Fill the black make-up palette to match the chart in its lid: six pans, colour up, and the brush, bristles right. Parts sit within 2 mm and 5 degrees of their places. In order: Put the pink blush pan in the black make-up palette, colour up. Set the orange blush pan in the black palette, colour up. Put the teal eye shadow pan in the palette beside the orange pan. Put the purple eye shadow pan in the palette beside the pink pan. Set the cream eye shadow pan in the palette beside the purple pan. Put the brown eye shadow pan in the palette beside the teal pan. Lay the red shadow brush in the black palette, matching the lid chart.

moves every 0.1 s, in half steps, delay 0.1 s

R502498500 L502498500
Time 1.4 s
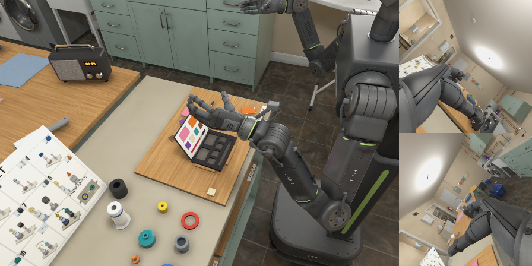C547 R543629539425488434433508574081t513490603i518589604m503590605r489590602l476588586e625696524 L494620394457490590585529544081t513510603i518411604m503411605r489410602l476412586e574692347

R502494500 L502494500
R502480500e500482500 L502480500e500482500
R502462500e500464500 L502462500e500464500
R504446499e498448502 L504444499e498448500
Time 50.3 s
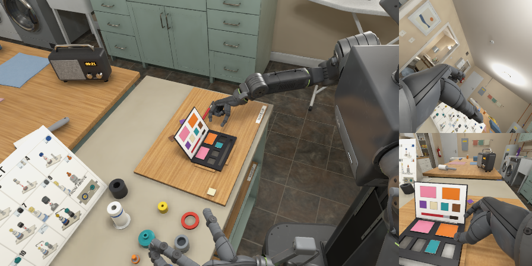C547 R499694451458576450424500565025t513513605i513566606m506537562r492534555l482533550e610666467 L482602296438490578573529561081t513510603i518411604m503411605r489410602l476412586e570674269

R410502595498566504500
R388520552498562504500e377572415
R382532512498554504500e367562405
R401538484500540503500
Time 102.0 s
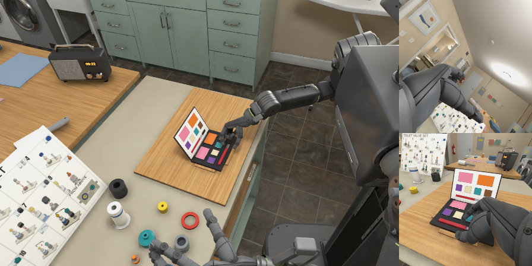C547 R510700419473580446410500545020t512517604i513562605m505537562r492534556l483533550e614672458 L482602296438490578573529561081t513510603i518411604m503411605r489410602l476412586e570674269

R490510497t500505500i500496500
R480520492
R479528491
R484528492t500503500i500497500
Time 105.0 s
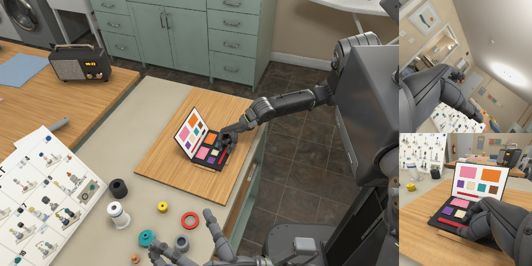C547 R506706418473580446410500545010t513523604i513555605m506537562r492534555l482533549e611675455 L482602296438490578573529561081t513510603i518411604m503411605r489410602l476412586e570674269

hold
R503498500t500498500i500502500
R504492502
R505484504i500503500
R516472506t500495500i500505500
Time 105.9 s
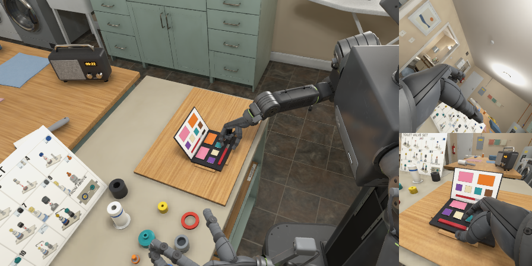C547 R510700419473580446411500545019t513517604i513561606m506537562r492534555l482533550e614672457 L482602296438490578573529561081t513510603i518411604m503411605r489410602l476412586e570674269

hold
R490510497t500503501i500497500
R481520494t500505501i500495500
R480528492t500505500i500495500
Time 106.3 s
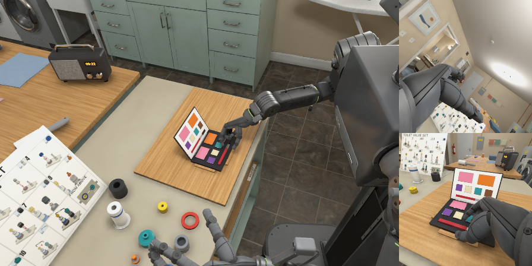C547 R508702419473580446410500545016t513519605i513559606m506537562r492534555l482533550e612673457 L482602296438490578573529561081t513510603i518411604m503411605r489410602l476412586e570674269

R485528493i500496499
R493520497t500504499i500496499m500500499r500500499l500500499
Rt500502500i500498500m499500500r500501500l501500500
Rt500502500i500498500m500500499r500500499l500500499
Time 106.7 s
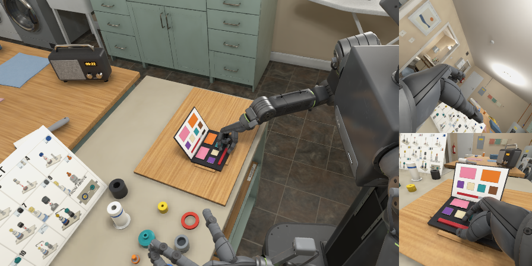C547 R506706418473580446410500544009t513524604i513554605m505537562r492534555l482533549e611675455 L482602296438490578573529561081t513510603i518411604m503411605r489410602l476412586e570674269

Ri499500500m500500501r500500501l500500501
R502500499t500504500i500496500
Rt500504500
Rt500504500
Rt499504500i500496500
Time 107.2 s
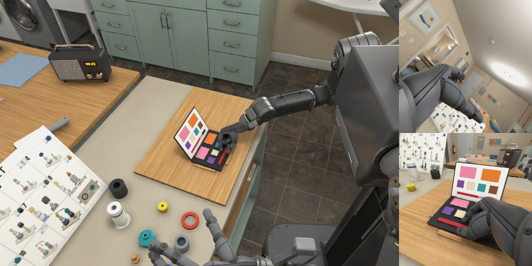C547 R506706418473580446410500545004t513527604i513551605m505537562r492534556l482533550e611675455 L482602296438490578573529561081t513510603i518411604m503411605r489410602l476412586e570674269

Rt499504500i500496500
Rt500504500i501496500
Rt500505500i501495500
Rt500500499i501495500
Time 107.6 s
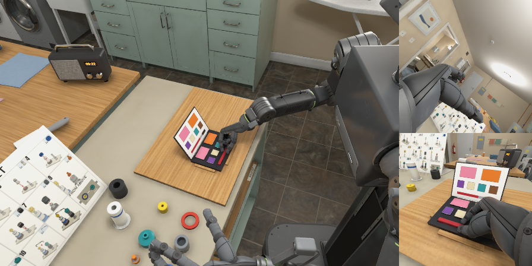C547 R506706418473580446410500545000t513531605i514547605m505537562r492534556l482533550e611675455 L482602296438490578573529561081t513510603i518411604m503411605r489410602l476412586e570674269

Rt500501500
Rt500504499i500498499m500500499r500500499l500500499
Rt500505499m500500498r500500498l500500498
Rt500507499i500498499
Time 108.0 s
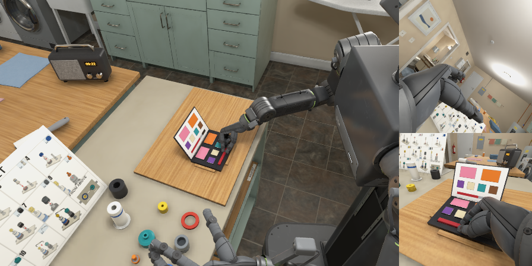C547 R506706418473580446410500545000t513531605i514544606m505537562r492534555l482533550e611675455 L482602296438490578573529561081t513510603i518411604m503411605r489410602l476412586e570674269

Rt500505499m500500498r500500498
Rt500503499
Rt500500499i500499500m500500501r500500501
Rt500499500i500501500m500500501r500500501l500500501
Rt500498500i500502500
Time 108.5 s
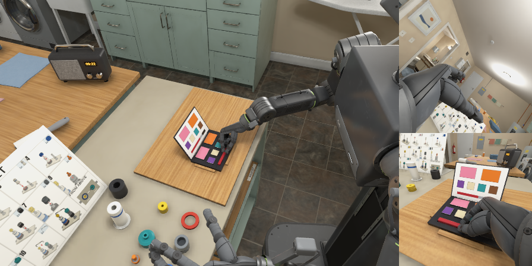C547 R506706418473580446410500545000t513531605i514544606m505537561r492534554l482533549e611675455 L482602296438490578573529561081t513510603i518411604m503411605r489410602l476412586e570674269

Rt500498500i500503500
Rt500497500i500504500
Rt500494500i499508500
Rt500492500i499509500m500500501r500500501
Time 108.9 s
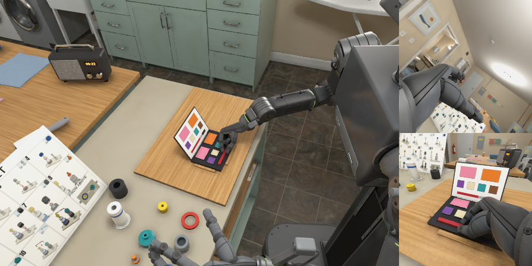C547 R506706418473580446410500545002t513528605i514549605m505537561r492534554l482533549e611675455 L482602296438490578573529561081t513510603i518411604m503411605r489410602l476412586e570674269

Rt499492500
Rt499496500l501500501
Rt499499500m500500501
Rt500501500
Rt500499500i500502500
R501492502t500499500
R505484504t500498500i500502500
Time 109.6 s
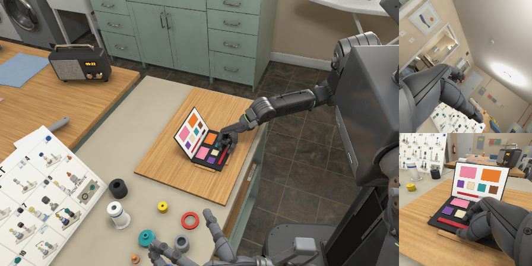C547 R506706418473580446410500545012t512522605i513556605m505537563r492534555l482533550e611675455 L482602296438490578573529561081t513510603i518411604m503411605r489410602l476412586e570674269

R517472507t500496500i499505500
R529466509t500496500
R526472506
hold
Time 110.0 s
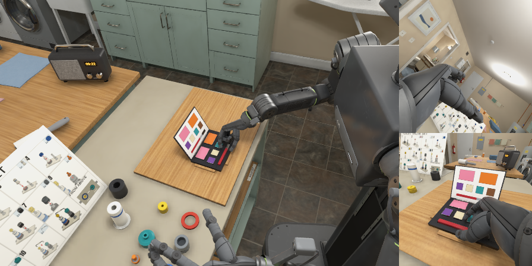C547 R509701419473580446411500545018t512518605i512561605m505537563r492534555l482533550e613673457 L482602296438490578573529561081t513510603i518411604m503411605r489410602l476412586e570674269

hold
hold
R517486520e514476527
R534472545498500501500t500498500i500502500
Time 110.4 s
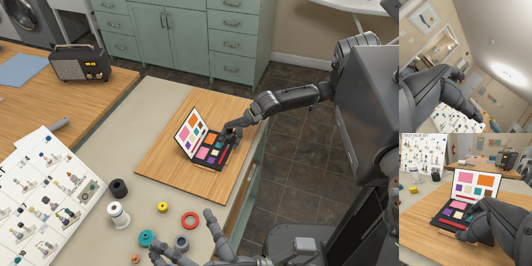C547 R510700420473580446410500545019t512517605i512561605m505537563r492534555l482533550e614672458 L482602296438490578573529561081t513510603i518411604m503411605r489410602l476412586e570674269

R560456578494498502500t500493500i500507500
R576448601492498503500t500491500i500509500
R581444609491496504500
R578444604492496503500e579352557
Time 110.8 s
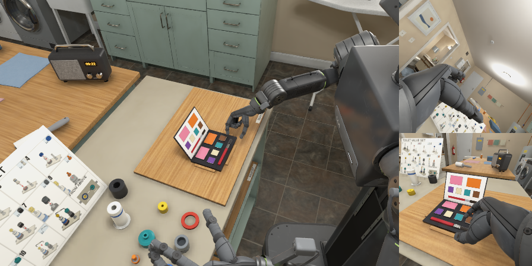C547 R519693433472578444410500544029t512511605i512569605m505537563r492534555l482533550e627653471 L482602296439490578573529561081t513510603i518411604m503411605r489410602l476412586e570674269

R564452587495498503500e565382530
R548464569497500502500e552420508
R530478543e532456500
Re516480498
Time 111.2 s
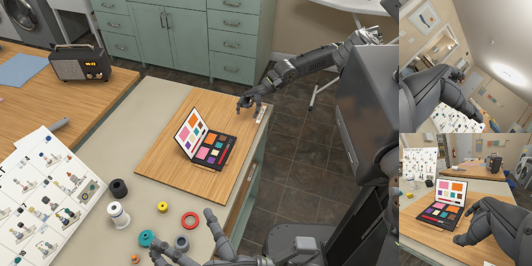C547 R530686447472576441410500543033t512508605i512571605m505537563r492534555l482533550e636637475 L482602296438490578573529561081t513510603i518411604m503411605r489410602l476412586e570674269

hold
hold
hold
hold
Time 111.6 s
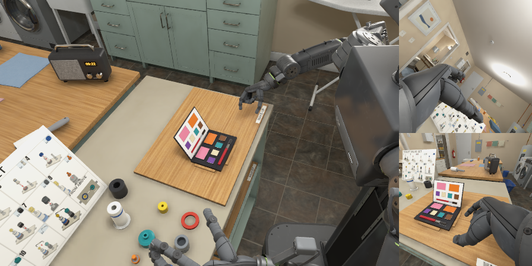C547 R531685449472575441410500543033t512508605i512571605m505537563r492534555l482533550e637636475 L482602296438490578573529561081t513510603i518411604m503411605r489410602l476412586e570674269

hold
hold
hold
hold
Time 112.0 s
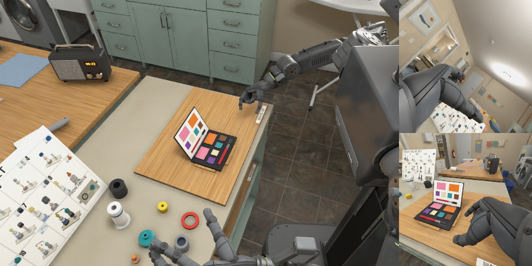C547 R531685449472575441410500543033t512508605i512571605m505537563r492534555l482533550e637636475 L482602296438490578573529561081t513510603i518411604m503411605r489410602l476412586e570674269

hold
hold
hold
hold
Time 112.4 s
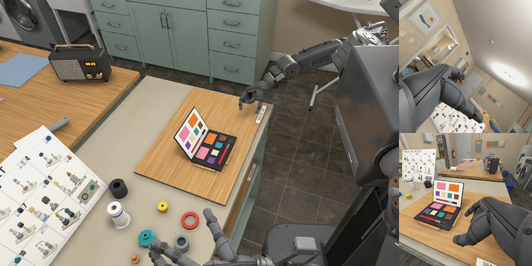C547 R531685449472575441410500543033t512508605i512571605m505537563r492534555l482533550e637636475 L482602296438490578573529561081t513510603i518411604m503411605r489410602l476412586e570674269

done
